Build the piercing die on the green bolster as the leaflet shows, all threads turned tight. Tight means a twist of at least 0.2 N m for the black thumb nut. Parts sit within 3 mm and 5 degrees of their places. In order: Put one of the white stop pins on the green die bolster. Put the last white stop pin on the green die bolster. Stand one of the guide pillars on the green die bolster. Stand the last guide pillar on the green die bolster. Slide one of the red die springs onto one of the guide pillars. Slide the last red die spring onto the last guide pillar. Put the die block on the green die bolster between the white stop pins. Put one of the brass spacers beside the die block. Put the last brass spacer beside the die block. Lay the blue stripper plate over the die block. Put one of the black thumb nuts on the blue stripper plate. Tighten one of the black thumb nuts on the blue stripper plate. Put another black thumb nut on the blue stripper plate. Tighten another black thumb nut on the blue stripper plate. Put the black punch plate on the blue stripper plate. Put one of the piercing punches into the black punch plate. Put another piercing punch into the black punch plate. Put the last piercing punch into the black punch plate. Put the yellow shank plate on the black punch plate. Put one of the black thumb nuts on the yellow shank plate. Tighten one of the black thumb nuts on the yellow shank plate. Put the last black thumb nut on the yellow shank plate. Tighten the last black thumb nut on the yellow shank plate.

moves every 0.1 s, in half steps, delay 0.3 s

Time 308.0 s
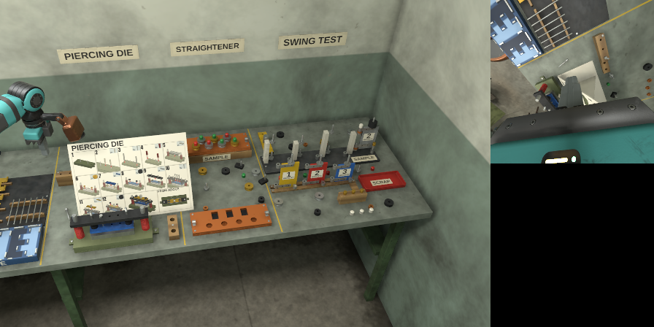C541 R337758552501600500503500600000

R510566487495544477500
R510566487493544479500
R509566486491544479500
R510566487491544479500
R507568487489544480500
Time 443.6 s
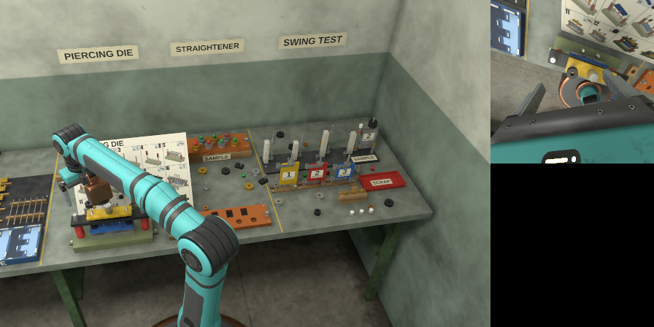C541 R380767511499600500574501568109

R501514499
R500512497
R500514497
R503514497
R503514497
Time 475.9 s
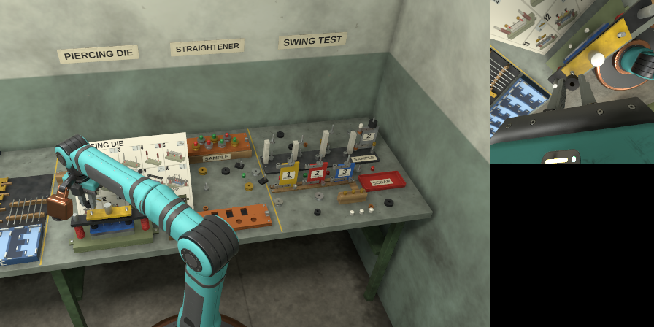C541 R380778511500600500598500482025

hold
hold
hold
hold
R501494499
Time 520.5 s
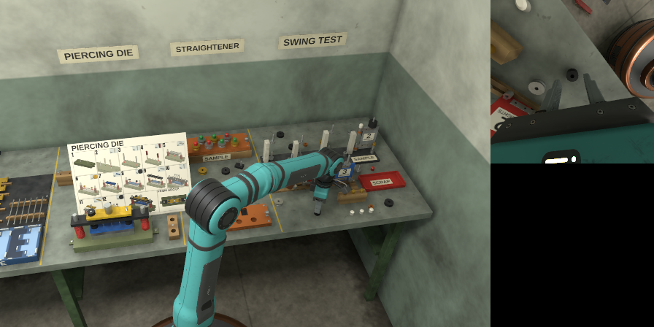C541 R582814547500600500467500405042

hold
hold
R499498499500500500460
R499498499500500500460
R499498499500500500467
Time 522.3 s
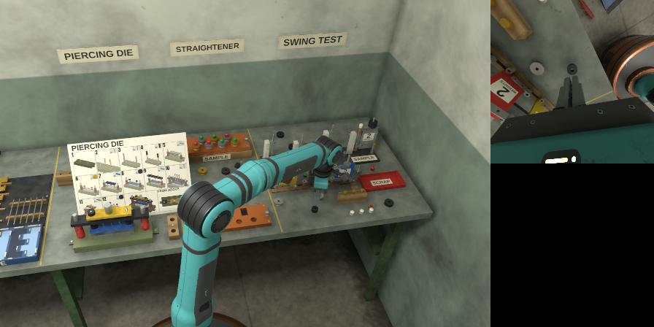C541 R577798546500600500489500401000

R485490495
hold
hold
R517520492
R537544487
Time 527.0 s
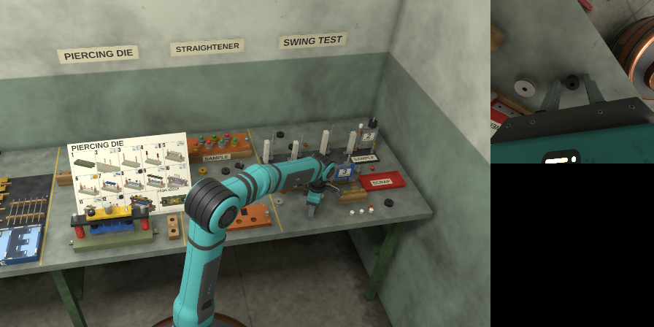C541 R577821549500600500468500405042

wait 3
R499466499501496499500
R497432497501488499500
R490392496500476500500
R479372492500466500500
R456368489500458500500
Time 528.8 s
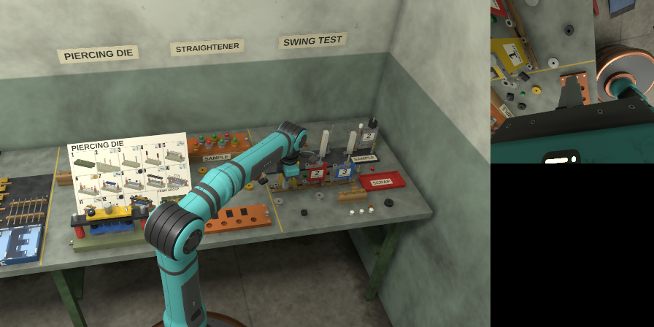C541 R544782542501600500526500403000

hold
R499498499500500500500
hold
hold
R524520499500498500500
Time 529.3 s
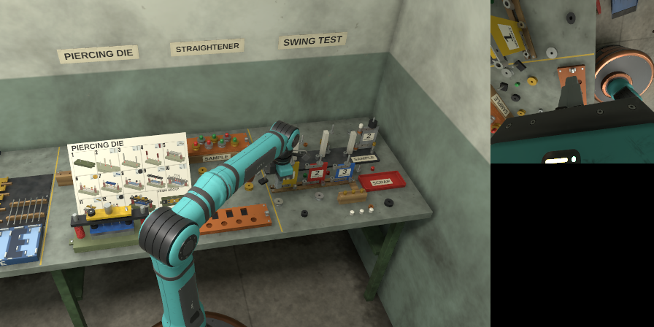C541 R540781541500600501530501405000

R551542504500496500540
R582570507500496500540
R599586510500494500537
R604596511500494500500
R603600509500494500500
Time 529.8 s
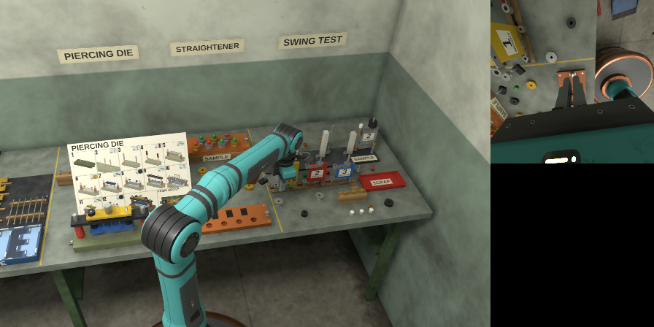C541 R545785542500600500531500405016

R588594507500494500500
R568582504
R541554502
hold
hold
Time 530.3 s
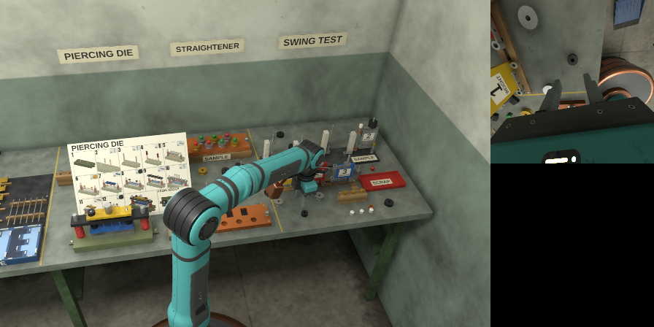C541 R565805544499600500535500406042

hold
hold
R501518499499498499500
R503538500
R503554500
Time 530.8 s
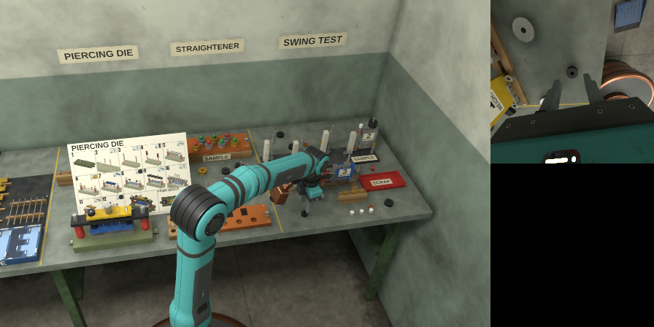C541 R569810545500600500536500407042

R500556500
R499540499
R497524497
hold
hold
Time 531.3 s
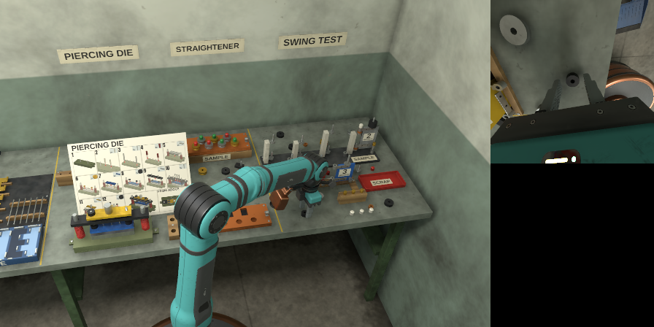C541 R570819545500600499536499407042

hold
R499496499500500500460
R499496499500500500460
R499496499500500500460
hold
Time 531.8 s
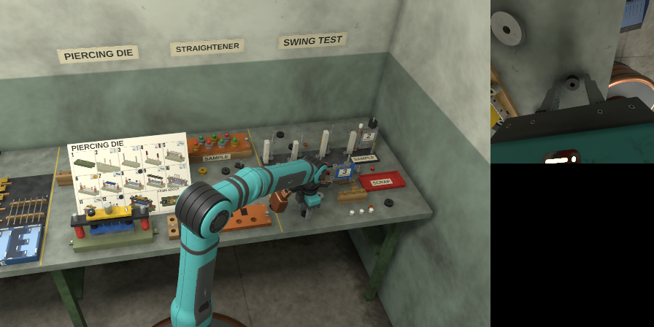C541 R569821545500600499536499407042

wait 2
R492470497500496500500
R480442494500492500500
R454416489501484499500
R427406484500476500500
R404408481500470500500
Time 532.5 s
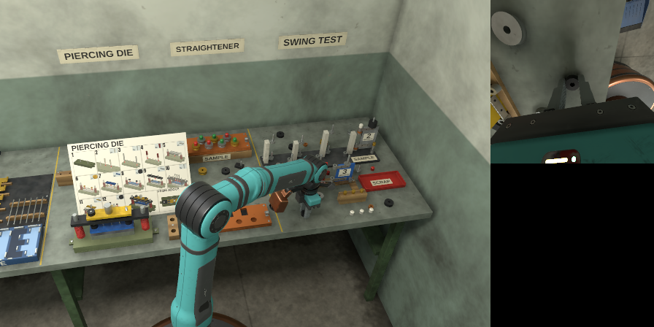C541 R569820545500600499537499407023

R390414478500468500500
R382424478500468500500
R376432475500468500500
R373438475500468503500
R370444475500466503500
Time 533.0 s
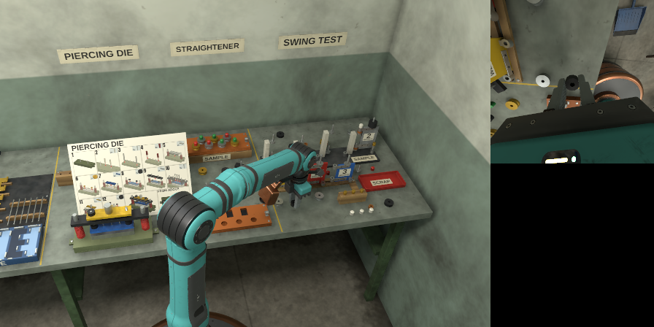C541 R555803542501600499551499414023

R368448475500466503500
R366454473500466500500
R366456473500468500500
R365460472501468501500
R363462473500468503500
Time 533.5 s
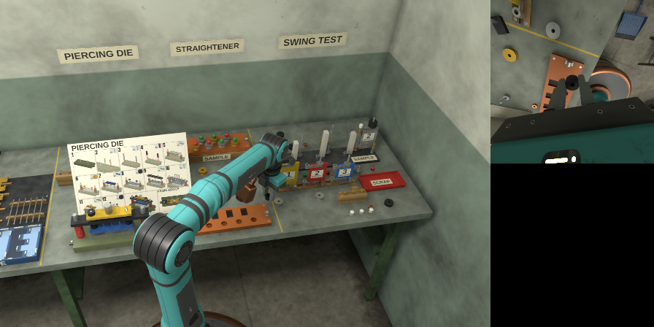C541 R530791538501600499570499428023

R363466473500466503500
R363468473500466503500
R363470473500466503500
R362474475500466503500
R362476475499466501500
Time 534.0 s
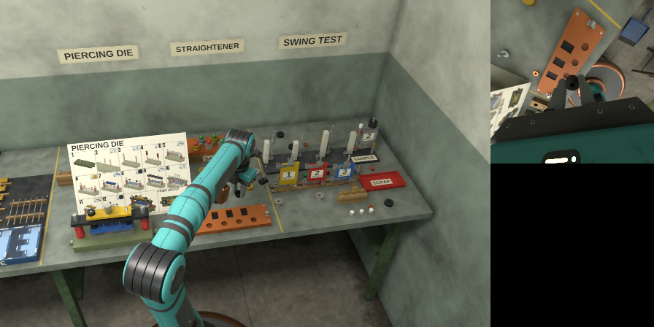C541 R502783533501600500584499446023

R361480473499468501500
R361482473501468501500
R359484472500468503500
R359488472500466503500
R361490473500466503500
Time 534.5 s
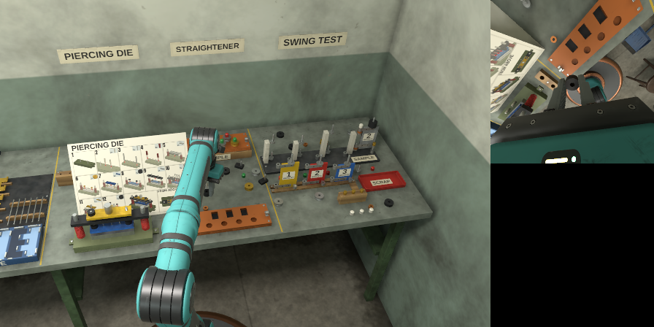C541 R474778528501600499595499467023

R361494473500466503500
R359500474500466503500
R358506473500466503500
R359514474500466503500
R365522475499468501500
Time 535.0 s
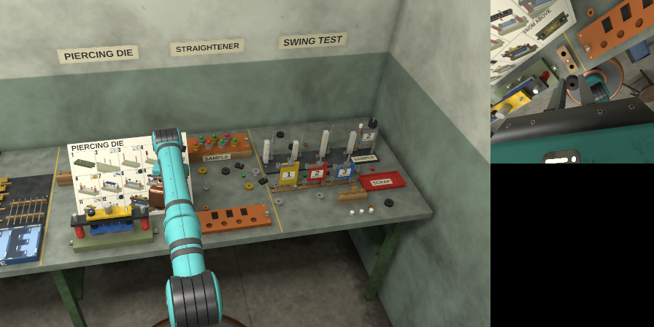C541 R446776523501600500599499490023

R382530478499472501500
R404534481499476501500
R438526487500484503500
hold
hold
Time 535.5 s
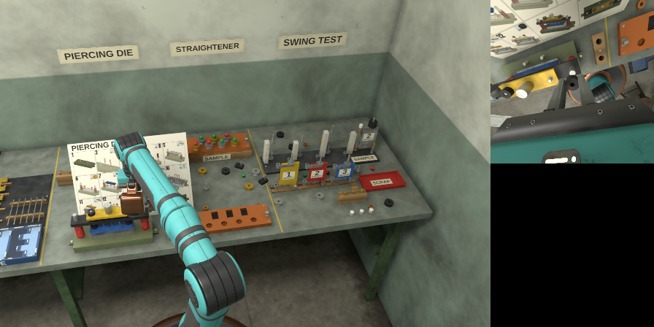C541 R419779518501600500599499513023

hold
hold
hold
hold
hold
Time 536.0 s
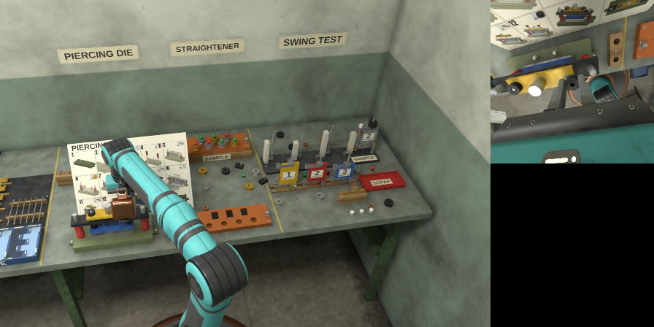C541 R411783517500600500598500520023

R501500499
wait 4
R497498497
R492498497
R487498495
R486498497
R487498495
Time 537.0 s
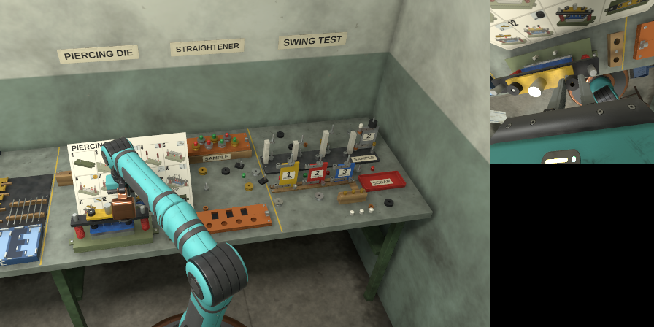C541 R411783517500600500598500519023

R492500497
R496502498
R499506499
R500510497
R500512497
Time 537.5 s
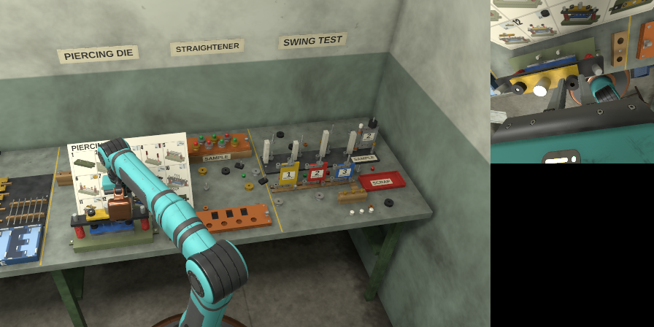C541 R409783517500600500598500519023

R501512499
R501514499
R500494497
hold
R500486497
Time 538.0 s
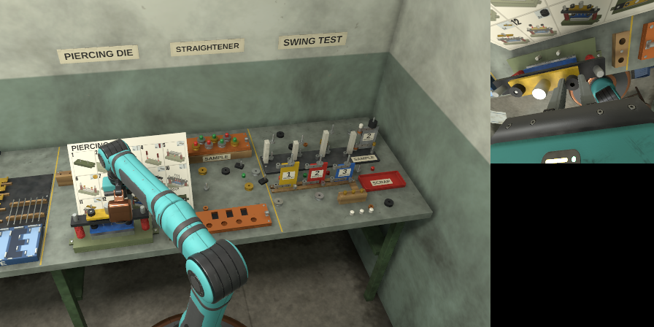C541 R409785517500600500598500519023

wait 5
R501498499
hold
R501502499
R501506499
R501512499
R500510497
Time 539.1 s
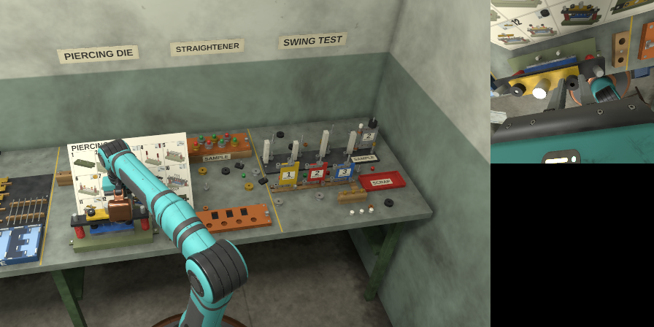C541 R409785517500600500598500520023

R500506497
hold
hold
hold
R501498499500546500500
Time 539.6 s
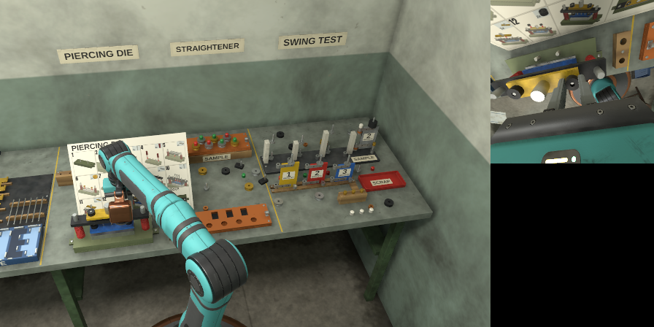C541 R409787517500600500598500519023

R501498499500594500500
R501498499500630500500
R499498499500642500500
R499498499500646500500
R500498497500648500500
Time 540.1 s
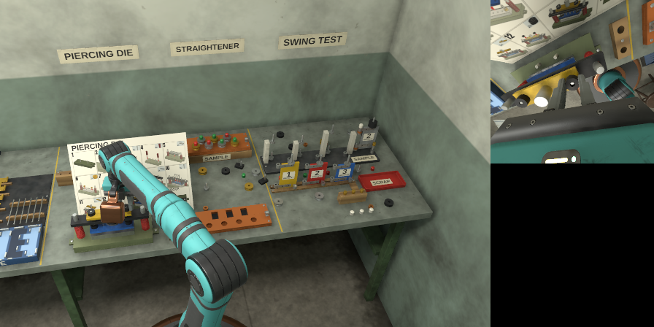C541 R409787517500600500599500490023

R500498497501648501500
R500498497501648501500
R500498497503648500500
R499498499500648500500
R499498499500648500500
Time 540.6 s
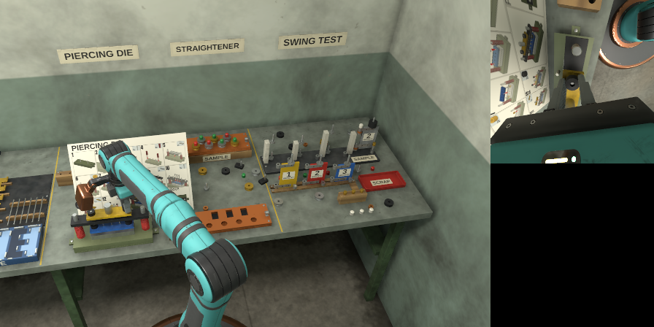C541 R409787517500600499542499409023

R499498499500648500500
R499498499501648499500
R499498499501648499500
R500500500501648499500
R500500500501648499500
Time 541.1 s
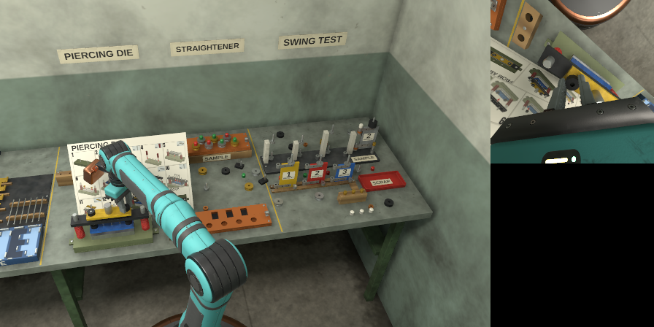C541 R409787517500600499443499418023

R500498500501648499500
R500498497501648499500
R500498497501648499500
R500498497501648499500
R500498500501648499500
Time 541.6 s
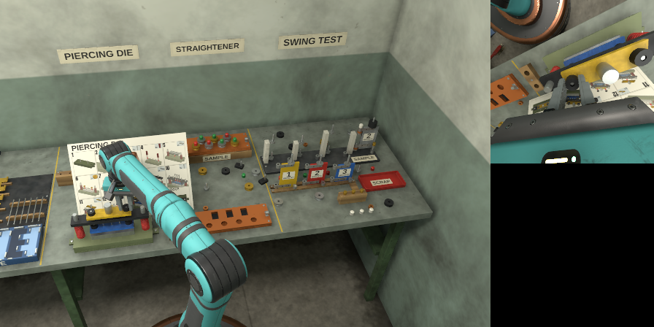C541 R409787517500600499400500508023

R501498499500648500500
R501498499500648500500
R501498499500648500500
R501498499499648499500
R501498499499642499500
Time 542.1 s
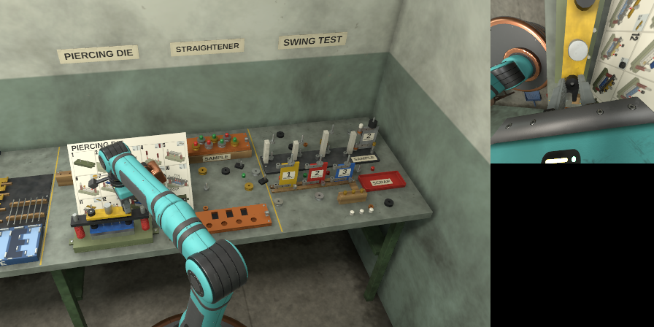C541 R409787517500600500457500590023

R501496499499602499500
R501492499500558500500
hold
hold
hold
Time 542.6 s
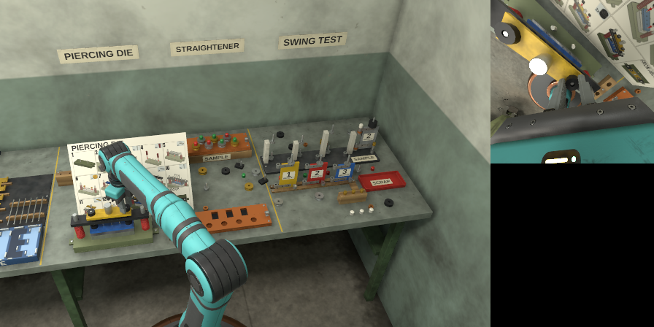C541 R409787517500600500546500589023

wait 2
R500500497
R500504497
R500508497
R501508499
hold
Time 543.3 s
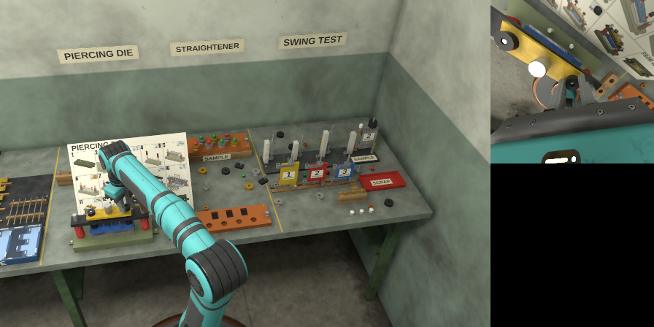C541 R409787517500600500551500586023

hold
R501498499
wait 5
R500496497
R500492497
R500486497
R501484499
R501482499
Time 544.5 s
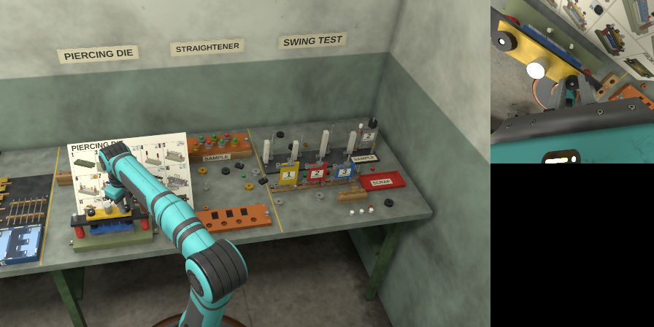C541 R409788517500600500551500586023

R500482500
R499482499
hold
hold
hold
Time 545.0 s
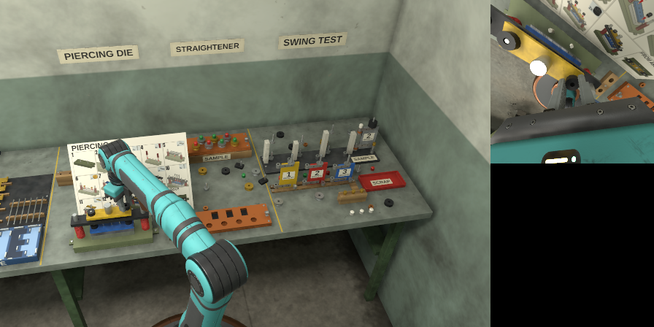C541 R409785517500600500551500586023

hold
R501500499
R501506499
R501510499
R501512499
R500512497
R500514497
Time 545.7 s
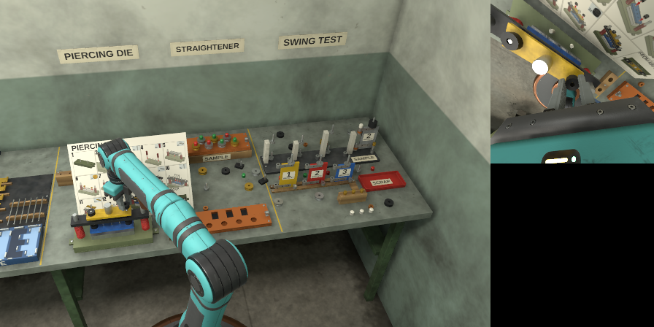C541 R408784517500600500551500586023

R500512497
hold
hold
hold
hold
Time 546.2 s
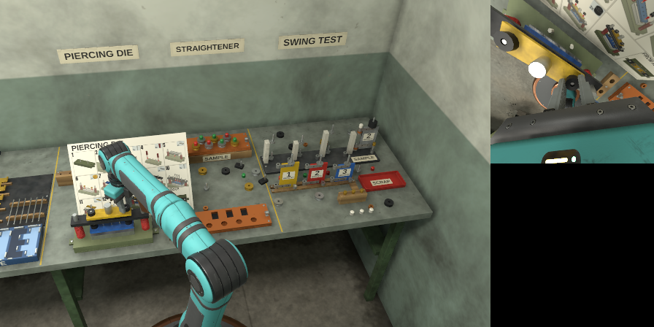C541 R408787517500600500551500586023

R501470499499496499500
R510442499499492496500
R537426501496480490500
R569430503492470483500
R597446506491464479500
R614464509491460476500
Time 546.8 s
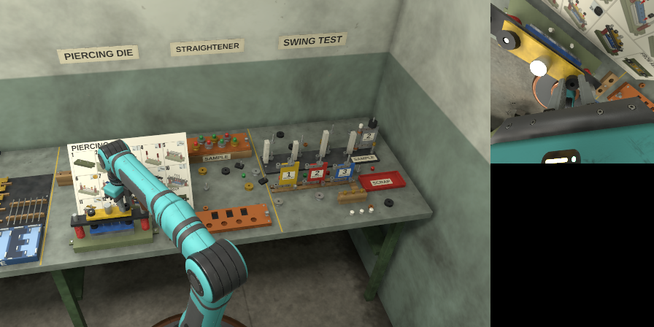C541 R409784517501600499550500587023

R624478511493458476500
R630486511495458474500
R631492513496458473500
R631494513498458472500
R630496514499458473500
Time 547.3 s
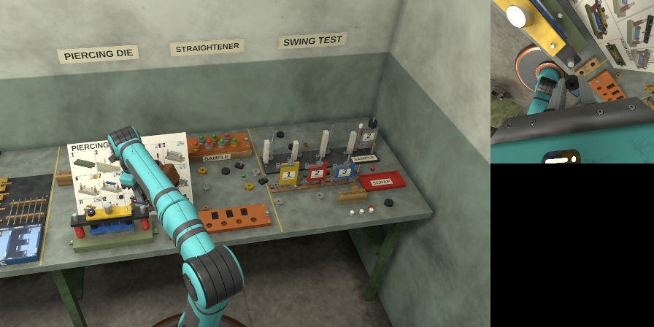C541 R427774518514599495527500596023

R630498514501458472500
R631500515502458473500
R630502517503456472500
R630502517506456472500
R628502515508456473500
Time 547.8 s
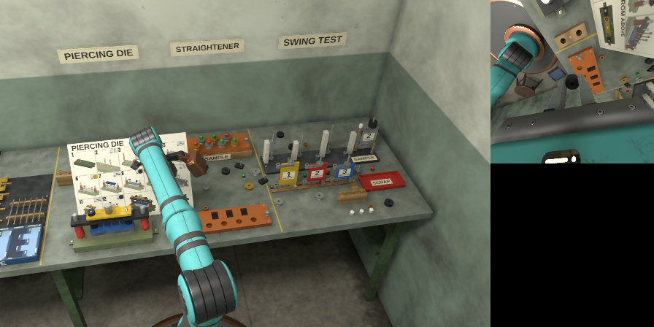C541 R453773521532595500498500600023

R627504517510458473500
R628504518510458473500
R626506518512456475500
R624506519513456476500
R620508518516458476500
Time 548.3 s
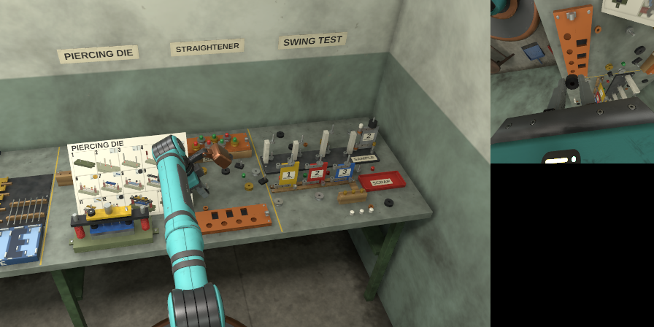C541 R479774525546588515468500595023

R616510519516460476500
R611510518516462479500
R606512518515462480500
R602512516516464482500
R597514515517464483500
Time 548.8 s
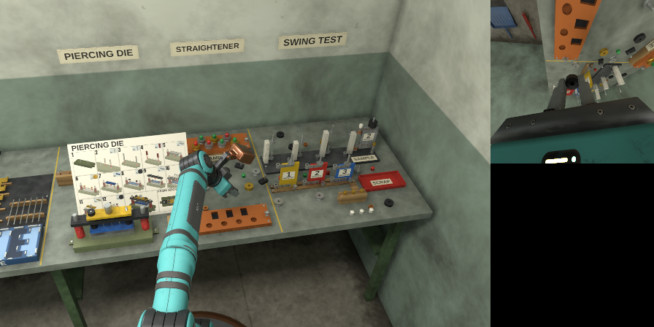C541 R503776529551578536442500582023

R594512515519466485500
R587512513517470486500
R579512513516474488500
R573512510514476489500
R569514508514478492500
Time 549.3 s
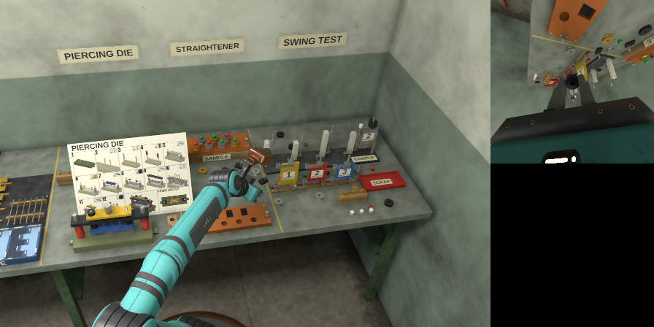C541 R523779533547568557423500564023

R566514508514478492500
R563514508514478492500
R562514510513478493500
R562518510513478493500
R566522511516474493500
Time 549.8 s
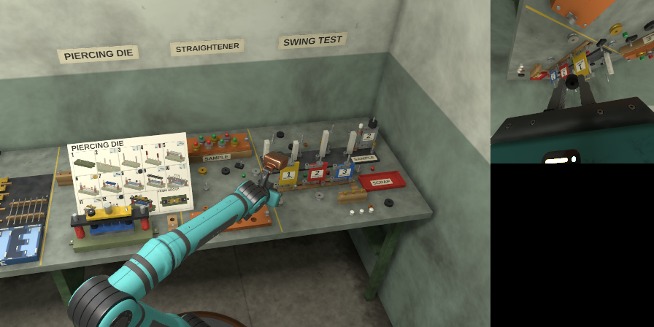C541 R538782535539559571413499549023

R572528511517472492500
R578536511520468492500
R582548513524464493500
R580562512526460495500
R573576510527458496500
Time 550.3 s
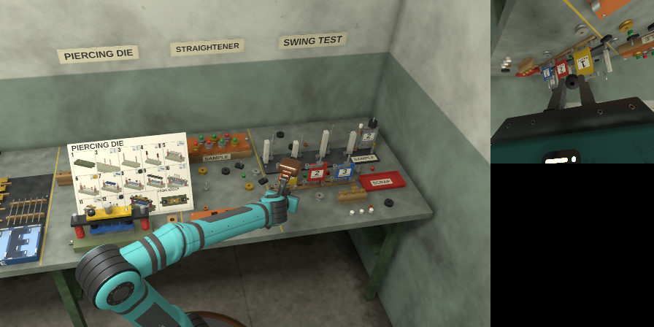C541 R550787538528550582406500533023

R556588507527458496500
R537598504527458499500
R518600502525462501500
R506592500523464500500
R497566500516474502500
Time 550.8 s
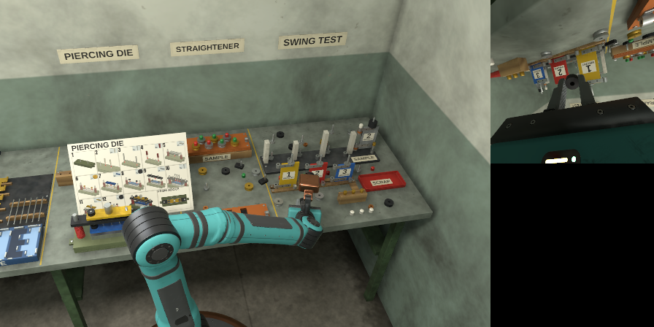C541 R565800540506535594400500506023

R496536498
hold
hold
hold
hold
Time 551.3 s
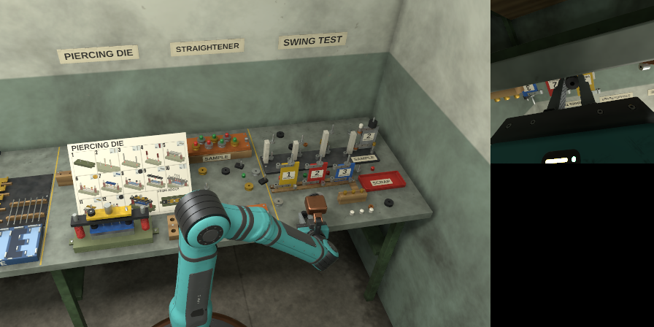C541 R568817541485522596401500484023

R499500499
R497504497
R497508497503498500500
R497510497
hold
R499498499
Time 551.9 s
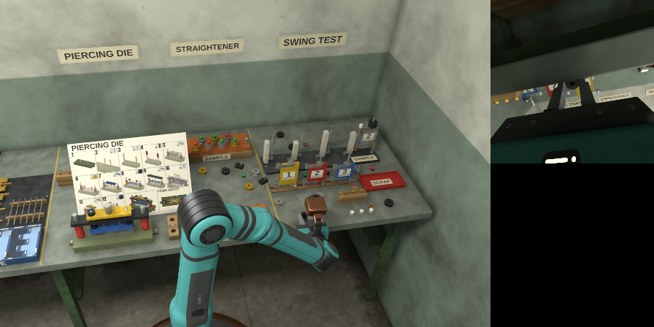C541 R567818541484522596401500484023

hold
hold
hold
hold
hold
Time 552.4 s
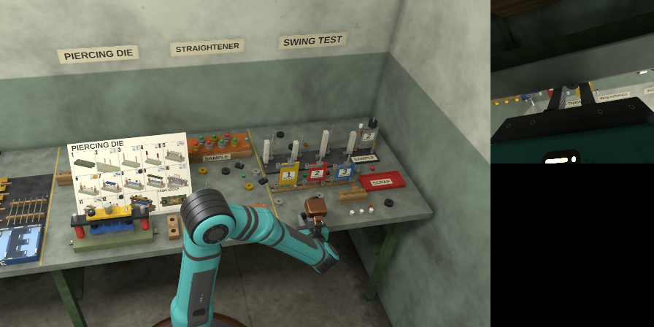C541 R567819541483520597401500483023

R499498499499500499517
hold
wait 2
R499494499
R499472499
R499448499
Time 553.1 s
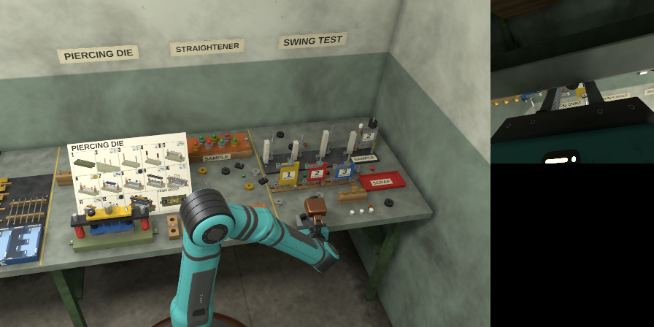C541 R567819541483521596402500483040

R497438497494496500500
R494444497486490497500
R494460497477480494500
R492472497470474492500
R492482497468470489500
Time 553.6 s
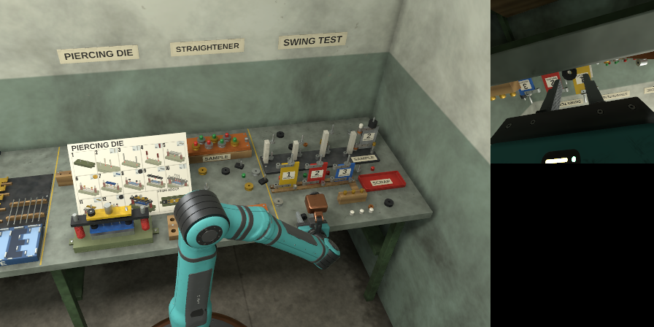C541 R567813541483522596402500482040

R492484497466468488500
R492486497465466487500
R493486498465466484460
R492488500466466482500
R493488501468466481500
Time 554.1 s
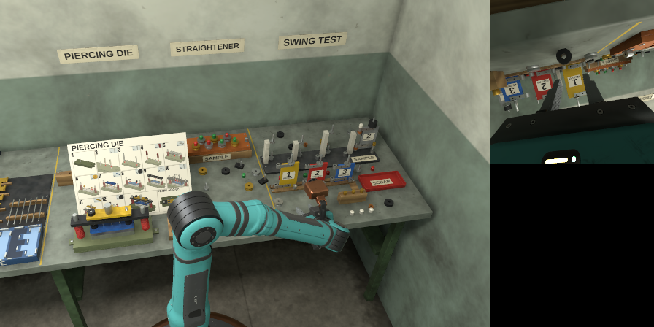C541 R566807541469541586406500466040

R494490503466466480500
R493490504468466478500
R494494506469468477500
R493496507471468475500
R494500508472468474500
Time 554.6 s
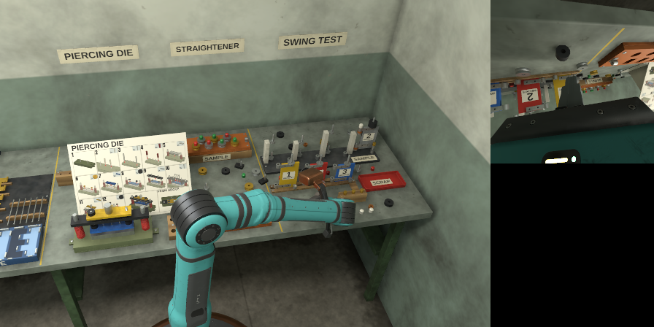C541 R565805541457564564417500444000

R496502510474466473500
R497506508475466471500
R497508508477466470500
R498510510478466468500
R500510508481468468500
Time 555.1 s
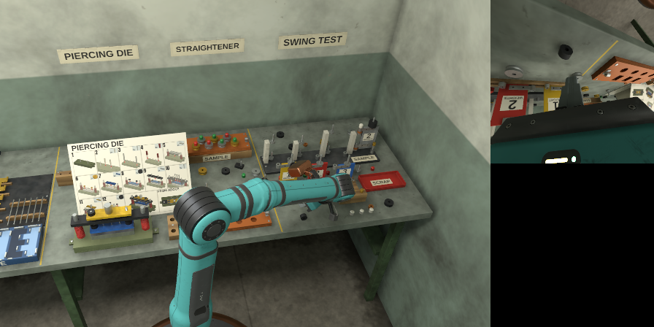C541 R564805543458582539432500427000

R500512508482468467500
R501512507482466467500
R501512507484466466500
R504514507485466464500
R503514506488466464500
